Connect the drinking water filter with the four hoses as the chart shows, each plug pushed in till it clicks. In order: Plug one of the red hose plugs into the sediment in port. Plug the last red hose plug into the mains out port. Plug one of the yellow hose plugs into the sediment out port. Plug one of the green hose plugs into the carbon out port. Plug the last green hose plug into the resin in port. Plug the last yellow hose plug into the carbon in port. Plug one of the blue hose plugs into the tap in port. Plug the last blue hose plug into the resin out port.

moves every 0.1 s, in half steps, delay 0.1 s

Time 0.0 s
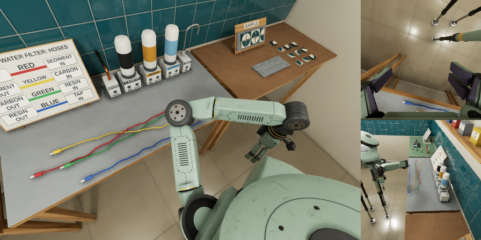C557 R597659320500600500438500422120e513625335

hold
B501497495
B504491483
B509481465
B513472449
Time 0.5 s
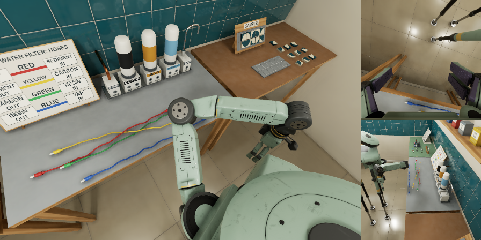C557 R601659321500600500435500424120e515625337

B515465437
B515462432
B515462432
B514465439
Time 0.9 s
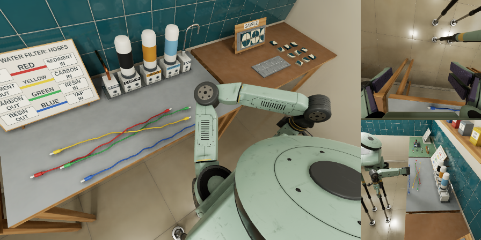C557 R624659330500600500423500436120e540625359

B512471448
B509480463
B505490481
hold
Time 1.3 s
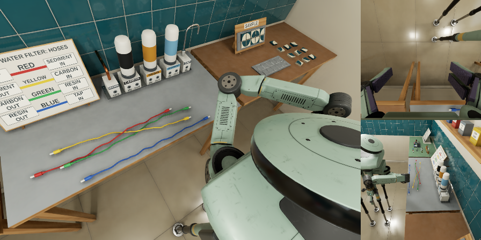C557 R642659334500600500415500447120e565625375

hold
hold
hold
hold
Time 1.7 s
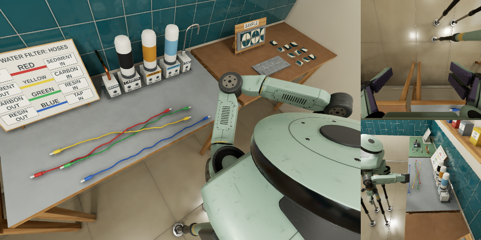C557 R642659334500600500415500447120e567625376

hold
E504501
E524507
E555517
E587527
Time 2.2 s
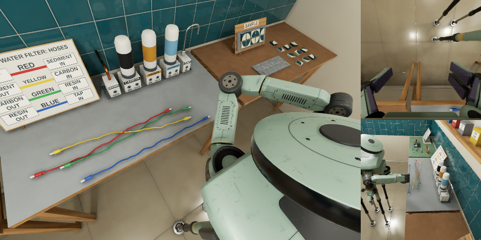C557 R642659334500600500415500447120e567625376

E604533
E601531
E575523
hold
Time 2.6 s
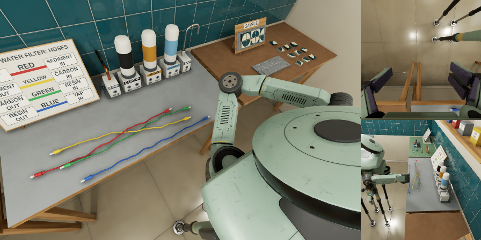C557 R642659334500600500415500447120e567625376

hold
hold
hold
hold
hold
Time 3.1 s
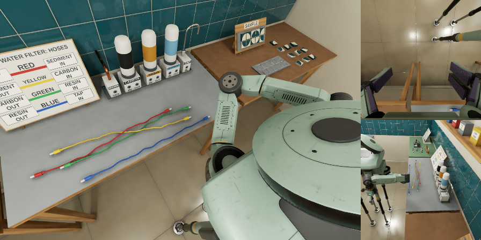C557 R642659334500600500415500447120e567625376

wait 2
R499502496497500500500
R497502491493498498500e490500501
R496504484487496498500e484498501
R495504477483496497500e477496500
R492506469476494495500e473500501
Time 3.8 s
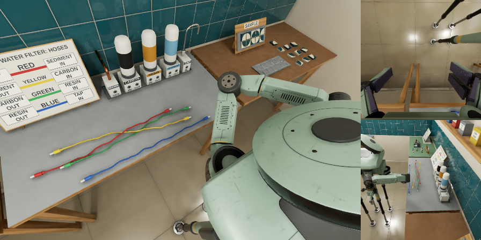C557 R641659332501600496416498446120e565625376

R492502463470492495500e466500502
R491498456465490495500e458500502
R492494449461486494500e452498499
R495488446456482492500e448500498
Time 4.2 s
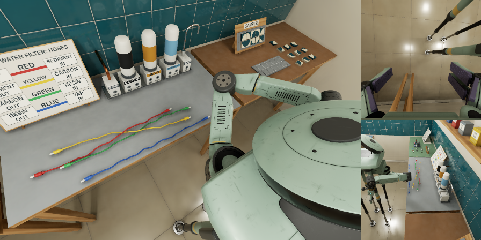C557 R640660325504597476418490443120e559625376

R498478446451478492500e442500498
R502466445445472492500e436500495
R509452449441466490500e431500492
R516442456438460490500e427502487
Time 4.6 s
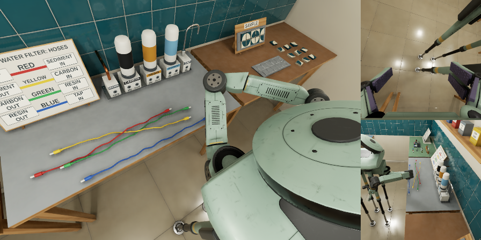C557 R639656314515584448427474437120e547624376

R525430474434454492500e424502484
R533422494431446492500e421502479
R541414519429438493500e417502474
R544414549428432494500e416502467
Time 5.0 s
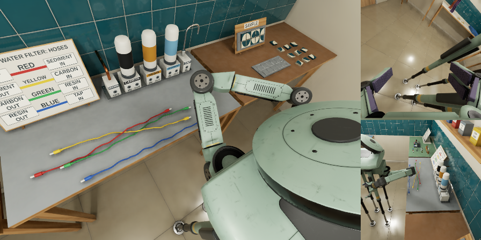C557 R644642307539554425446448434120e532623372

R544420580428426494500e416502462
R540430614428420497500e416504459
R527450643428414500500e419504453
R508476673426410504500e418504446
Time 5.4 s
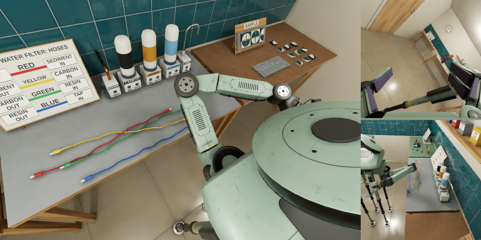C557 R653626322577517438476418448120e516623365

R484506693426406510500e420502441
R454536706426402513500e423500435
R421570701428402517500e429498429
R386604685427404523500e433498425
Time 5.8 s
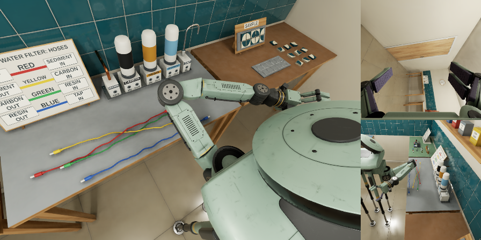C557 R652624354599504484501401484120e500622353

R354628663426402527500e438500421
R332638626432408530500e445500423
R314634596440412530500e451504423
R305608574450418529500e456508428
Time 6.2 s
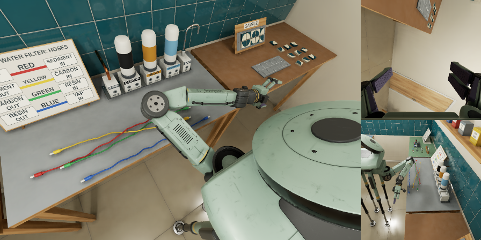C557 R624649392582532547509411545120e487623338

R296574568460422528500e460514433
R289538567467426526500e467518440
R290516556467432523500e473516446
R286506537461436518500e476516446
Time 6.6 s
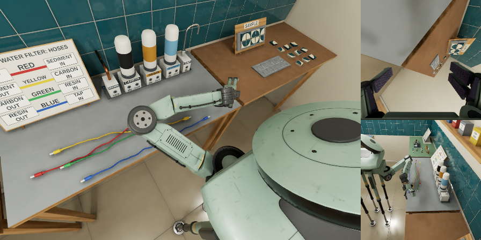C557 R584665407543560567492428569120e478627324

R298502506457442513500e480510447
R316500480455450508500e483510450
R341498459455458502500e487506452
R360494444456466498500e488508453
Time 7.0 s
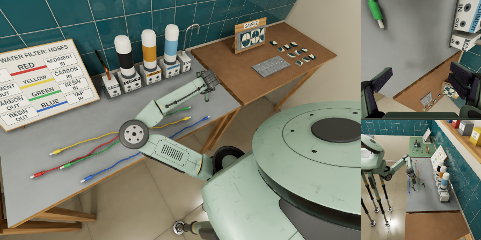C557 R544666410511581558468448579120e473631313

R382490433458472494500e490508455
R405486430462480492500e494504462
R421486432466484491500e495506466
R436484437470490490500
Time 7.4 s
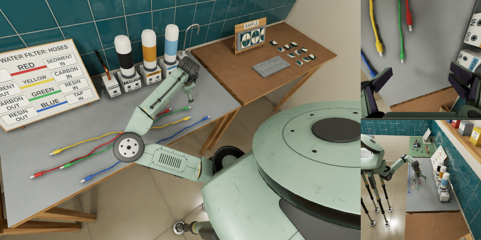C557 R519665397505594533450474582120e470633303

R449484441473492490500
R460484450478496491500
R468486458483496491500
R478488468487498493500
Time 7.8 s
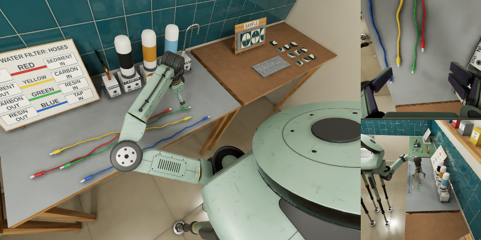C557 R508662385511598516444493582120e469634297

R485492479
R493496490496500499500
hold
hold
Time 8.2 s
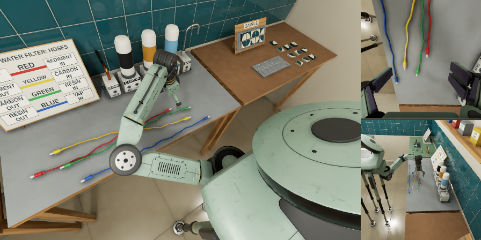C557 R504660381514598511443499582120e469635295

hold
R494516506499500501460
R488532511500500500460
R484548518500500500460
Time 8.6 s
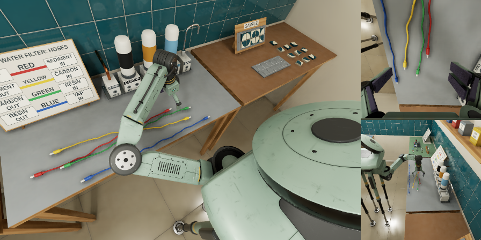C557 R504661381514599510443500582119e469635296

R483554519500500500460
R484550518500500500460
R487540512500500500460e497516503
R493520507501500501460
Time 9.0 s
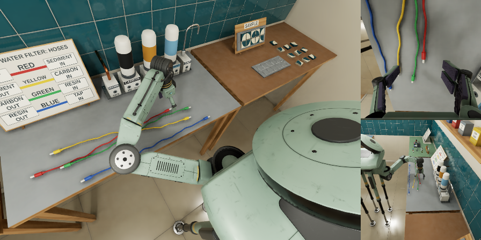C557 R501670384514598509443500582095e468641297

R497506503501500501460
R500500500500500500460
R500500500500500500467
hold
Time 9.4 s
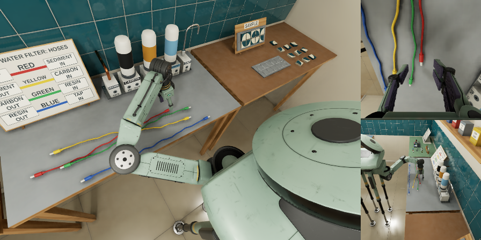C557 R500674386514599510443500582054e467642297

hold
hold
hold
hold
